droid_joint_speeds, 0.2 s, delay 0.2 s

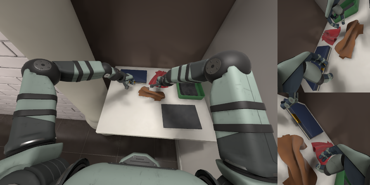R joints 116 -1 19 86 16 7 -5, 612 -97 79, 0 0 -100, 100 10 0, 16, tips 13 25 104, 20 53 106, 5 54 105, -8 34 56. L joints 106 27 49 87 25 3 -58, 600 110 91, 0 0 -100, -85 52 0, 27, tips 13 -20 104, 20 -59 105, 5 -59 105, -8 -33 56. Torso joints 787. Base. Head 5 54. Camera 129 7 670, 58 5 -82, 8 -100 0

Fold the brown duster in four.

[-0.18, -0.17, 0.02, -0.34, -0.05, -0.16, -0.10, 0.80, 0.000, 0.000, 0.000, -0.001, 0.005, -0.001, 0.000, 0.000, 0.000, 0.000, 0.000, 0.000, 0.01, 0.07, -0.10, -0.09, -0.18, -0.34, -0.39, 0.67, 0.000, 0.000, 0.000, 0.000, 0.000, 0.000, 0.000, 0.000, 0.000, 0.000, 0.000, 0.000, 0.000, 0.000, 0.000, 0.00, 0.00, 0.00]
